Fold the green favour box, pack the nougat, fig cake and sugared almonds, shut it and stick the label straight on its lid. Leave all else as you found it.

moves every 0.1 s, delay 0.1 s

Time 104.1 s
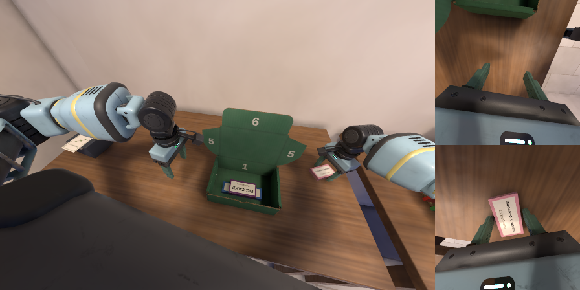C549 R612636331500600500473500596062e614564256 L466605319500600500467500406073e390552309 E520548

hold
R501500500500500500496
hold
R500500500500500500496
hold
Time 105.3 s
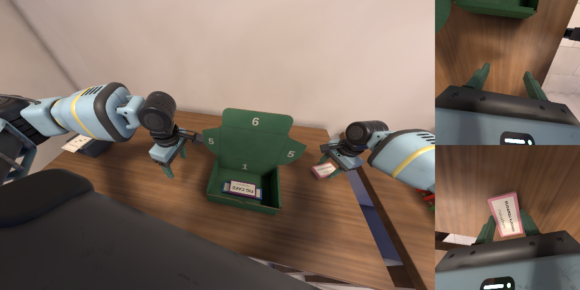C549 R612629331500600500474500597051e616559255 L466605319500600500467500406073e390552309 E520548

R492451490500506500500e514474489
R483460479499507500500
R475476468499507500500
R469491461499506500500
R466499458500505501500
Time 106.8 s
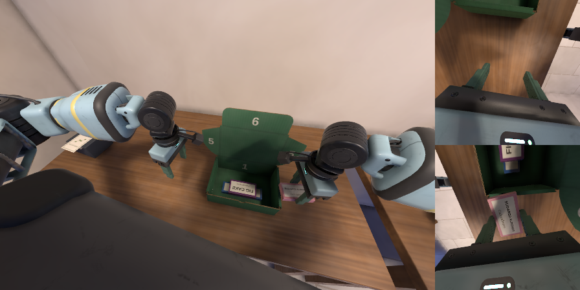C549 R555610298500600499508501600051e616552256 L466605318500600500467500406073e390552309 E520548

R447501512500505500500
R448501513500505500500
R450501512500505501500e460501527
R462500509500504501500
R476500506500503500500
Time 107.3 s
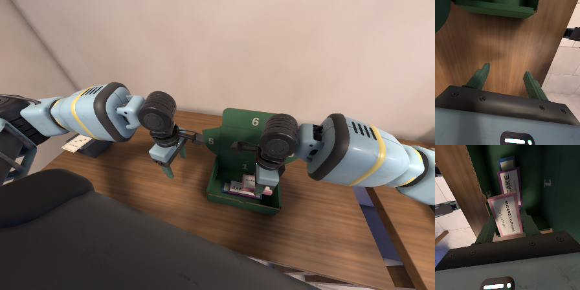C549 R527611305500600500517500599051e596554271 L466605319500600500467500406073e390552309 E520548

R488501503
L500500500
hold
hold
R502509507
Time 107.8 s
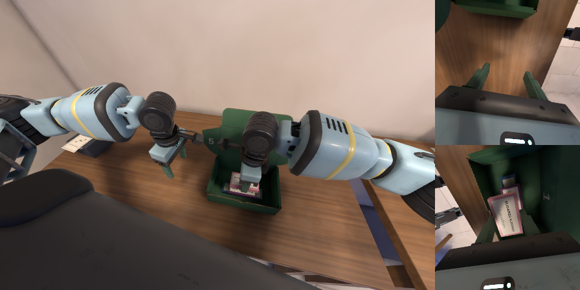C549 R523611306500600500519500598051e593554273 L466605319500600500467500406073e390552309 E520548

R503520513500501500500
R503530511
R501533506
R500528502
R500519500
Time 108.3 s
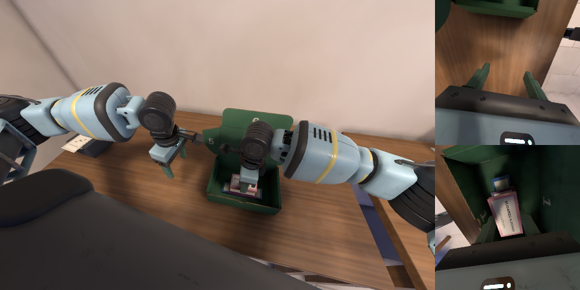C549 R524624310500600499520501598051e591562272 L466605319500600500467500406073e390552309 E520548

R500509500
hold
hold
R500500500500500500519
hold
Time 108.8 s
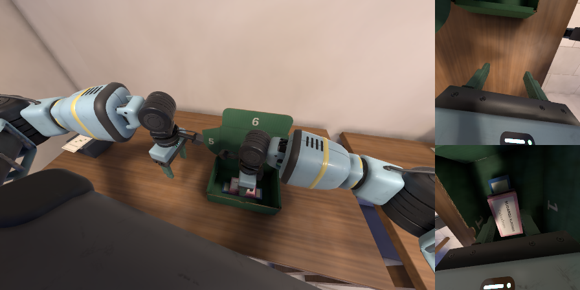C549 R524628310500600500520500598051e591564272 L466605319500600500467500406073e390552309 E520548

hold
hold
R500498500
R500490500
R500480500e503486502
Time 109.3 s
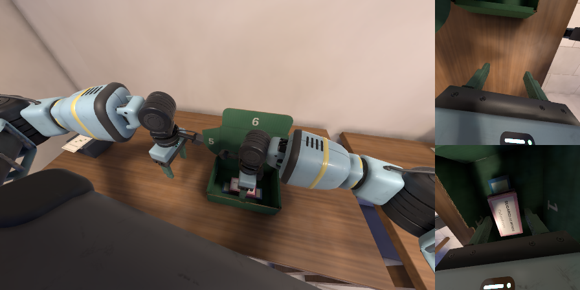C549 R524627310500600500520500598070e591563272 L466605319500600500467500406073e390552309 E520548

R500469498
R500463496
R499469495
R499480496
R499491498
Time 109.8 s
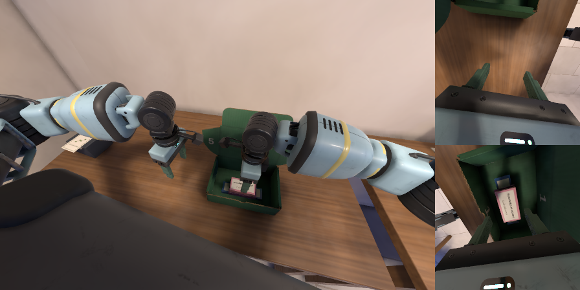C549 R524611309500600500520500598070e592554273 L466605319500600500467500406073e390552309 E520548

hold
hold
hold
B496498503
B485493512
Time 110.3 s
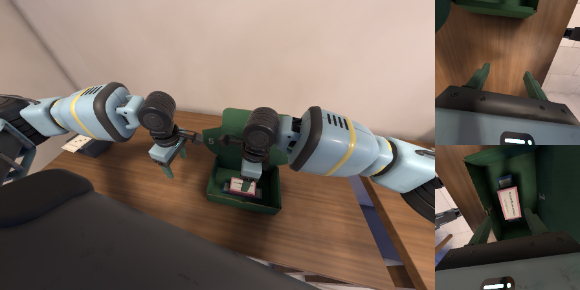C549 R523610308500600500520500598070e592554272 L466605318500600500467500406073e390552308 E520548

B471487523
B460481532
B455479536
R501499498 B458480533
B468485526
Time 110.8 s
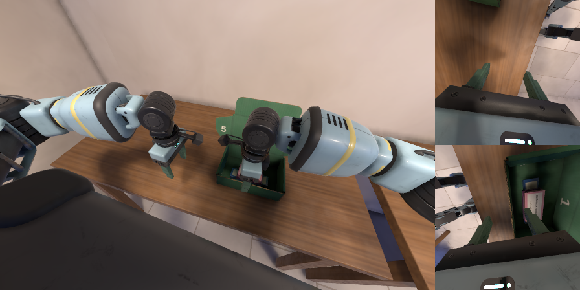C549 R523610308500600500520500598070e593554274 L466605319500600500467500406073e390552310 E520548

B482491515
hold
hold
hold
hold
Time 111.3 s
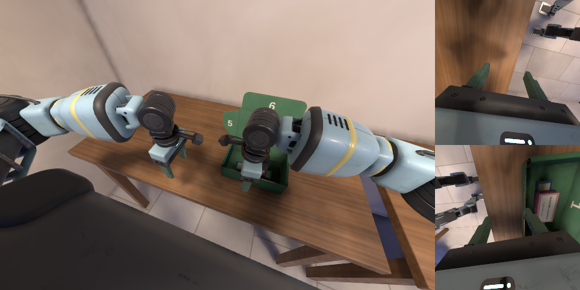C549 R524610308500600500520500598070e592554272 L466605318500600500467500406073e390552308 E520548

hold
hold
hold
hold
hold
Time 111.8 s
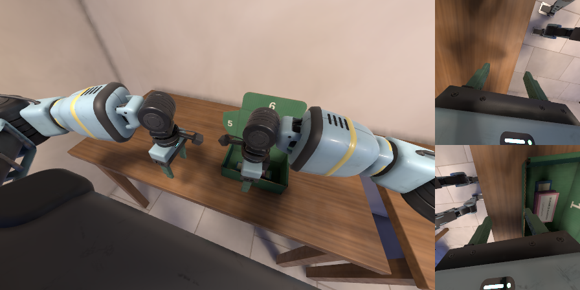C549 R524610308500600500520500598070e592554273 L466605318500600500467500406073e390552308 E520548

hold
R505489505502501499503 L511502507499500497507
R511478511504502499500 L523504514497500493500
R517466517506503499500 L534506521495500488500
R521458521508503498500 L543507527495500485500
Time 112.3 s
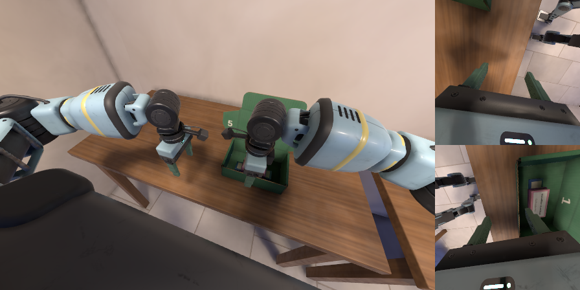C549 R528601312501600505523495597073e595549272 L475607324510599496467499406080e394554311 E520548

R522454522509503497500 L546507530495500485500
R522454522508503497500e507471495 L547506529494500484500
R522454523508504497500e506471494 L547506529494500484500e527512510
R522453523509504498500e505474494 L546508529495500484500e528513509
R523454524509504498500e503475494 L539516520497500488500
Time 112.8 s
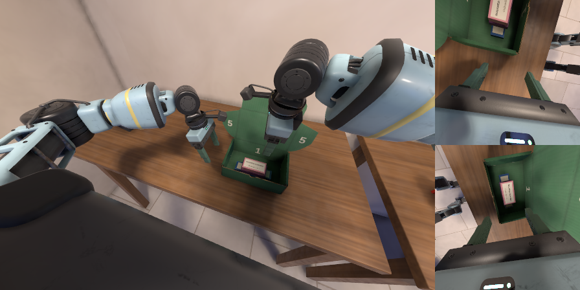C549 R540575325507597521528478593073e599534269 L500610341538591486466499406080e409561317 E520548

R523458526508503497500 L529524509498500493500
R523467534507503498500 L517522503
R522482542505502499500 L506518501
R520499546 L500510500
R517512545 L499508500
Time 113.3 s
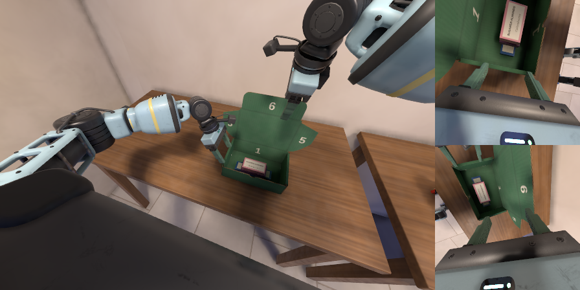C549 R552561345510595531532468589073e595528271 L508618344545588485466501406079e415567318 E520548

R511528531
R504536515e498515504
R501533505
R501525501
R500514501
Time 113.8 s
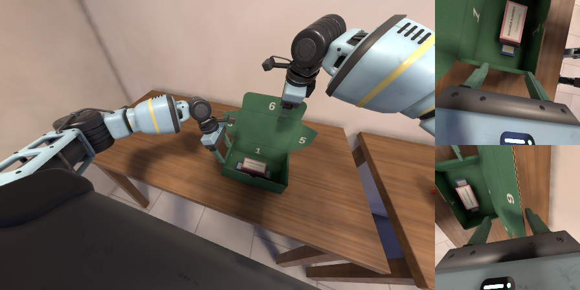C549 R555576353511594531531467589073e592535273 L508618344545588485466501406079e415567318 E520548

R500505501
hold
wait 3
R501501502
hold
hold
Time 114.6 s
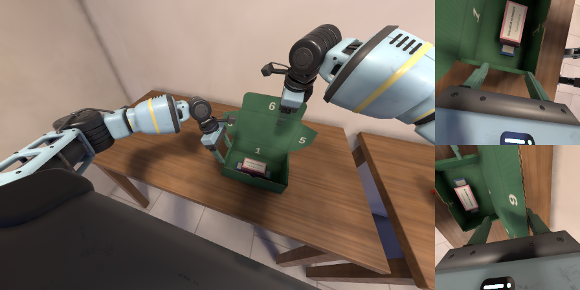C549 R555577353511594531531467589073e593536273 L508618344545588485466501406079e415567318 E520548

R500500502
hold
hold
R500501501500500500460
R500501501500500500460
R500501501500500500460
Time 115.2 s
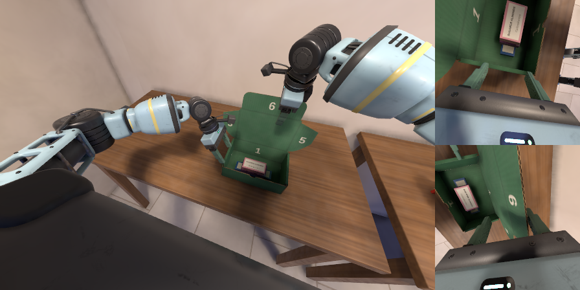C549 R555577353511594531531467589059e592536273 L508618344545588485466501406079e415567318 E520548

R501500501500500500460
R501500501500500500462
hold
hold
L499508500500500501500
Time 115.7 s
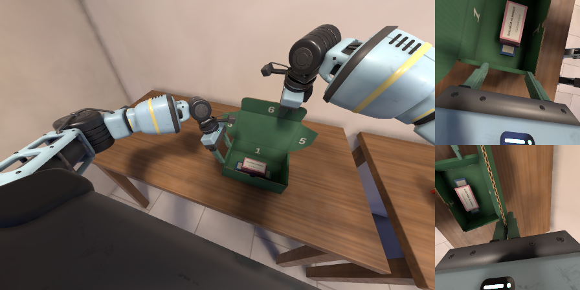C549 R555577353510595531531468589002e592536273 L508618344545588485467501406079e415567318 E520548

R500500501505501498500
R499500499512501495500
R499501497519501492500
R499502497524501491500
R499503496525501490500
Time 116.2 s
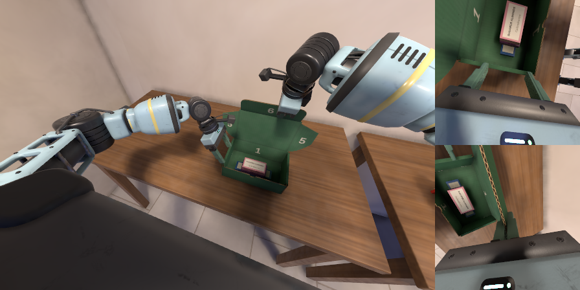C549 R554578352517586549529448581002e600537269 L508618344545588485467501406079e415567318 E520548

R499504496525501490500
R499504496525501490500e507506496 L498508499
R499505496526501490500e504509498
R499505497525502490500e499514502
R499506497525502491500e495517504
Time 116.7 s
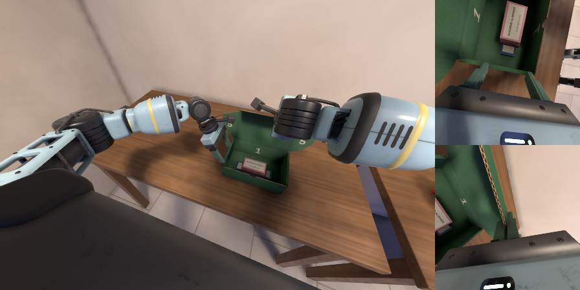C549 R553580349528549583516413546002e604542267 L508618344546588485467501406079e415567318 E520548

R499506498524502491500
R499507498524502491500
R500507498525502491500
R500508498524502491500
R500508499523502492500e483521508
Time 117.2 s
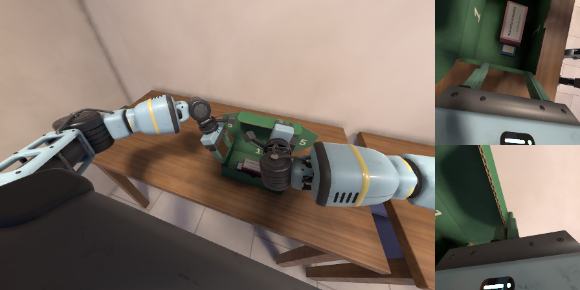C549 R552582347532499595499400499002e600554269 L508618344546588485467501406079e415567318 E520548

R500508499522502493500e483522507
R500507499516502495500e488522503
R501505499507502498500
hold
R501504501
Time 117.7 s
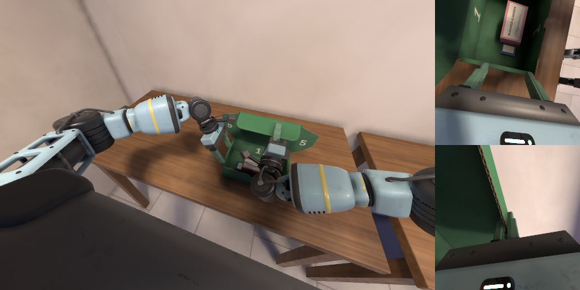C549 R552583346530468590489405470002e596560271 L509619344545588484467501406079e415567318 E520548

hold
R501503501495502503500
R501501501487501506500
R501499501480501509500
R501498501476501510500
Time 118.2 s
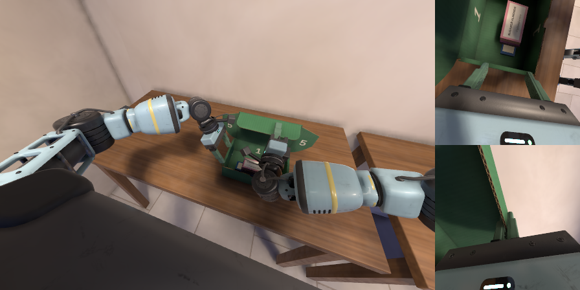C549 R552583346532486594495401487002e599557269 L508619344545588484467501406079e415567318 E520548

R501497501474501510500e512478495
R500496501473500510500
R500496502473500510500
R500495502474500510500
R500496502477500509500
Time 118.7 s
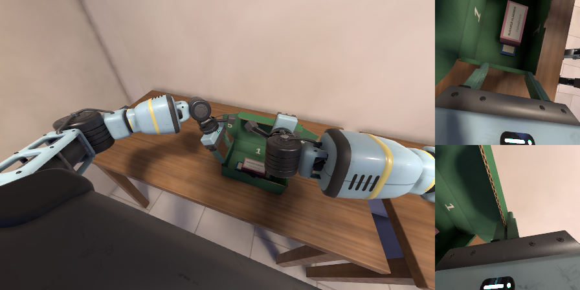C549 R552580346531541586513409538002e604546267 L508619344545588484467501406079e415567318 E520548

R500496502482500508500e501485499
R500497501488500505500
hold
R499499500500500501500
hold
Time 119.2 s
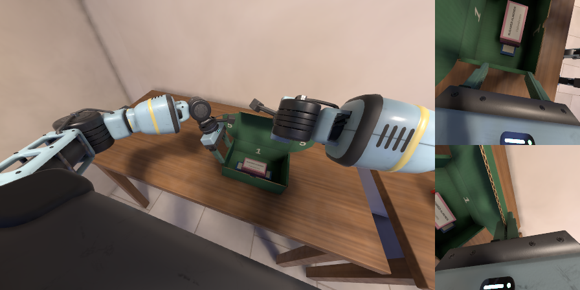C549 R552579346528559576519419556002e604541267 L508618344545588484467500406079e415567318 E520548

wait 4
R499499500
hold
hold
hold
R500499500500499501540 L499507499500500502476
R500499500500499501540
R500501500501500500540
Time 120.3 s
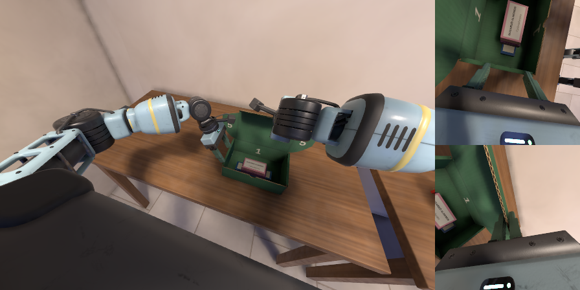C549 R552578346527559576519419556023e604541267 L509619344545588485467501406057e415567318 E520548

R500502501500500500531 L498507498
L498507498
hold
R499497495 L496502497
R496490486 L492494496
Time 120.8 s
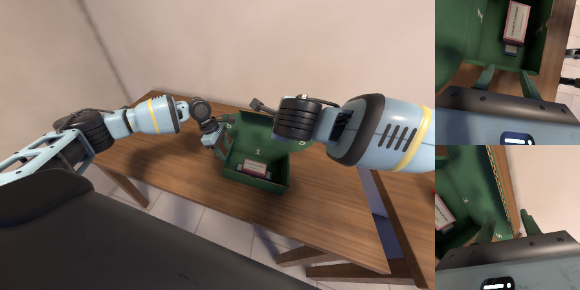C549 R552578346527559576519419556054e604541266 L508619343545588485467501406055e414567318 E520548

R493482476 L487481494
R493476465499500502500 L483467492
R506482463495498506500 L479462492500500500500
R526498468490495513500e541500463 L478461497500500498500
R540509473487493518500e550508449 L480460503500501497500e480482495
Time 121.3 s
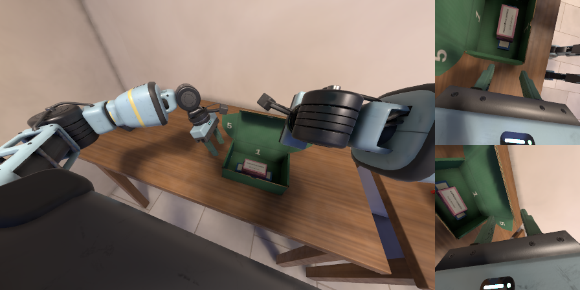C549 R555570329518567572525426562054e615537257 L499602340546588485467501406055e405560316 E520548

R545512474486493519500e547512442 L481459506499501497500e483481495
R545511475486493519500 L483460511500501496500
R544511475485493519500 L486463518500500495500
R543512483484493519500 L494470527499500496500
R540511497484492521500 L506481535500501497500
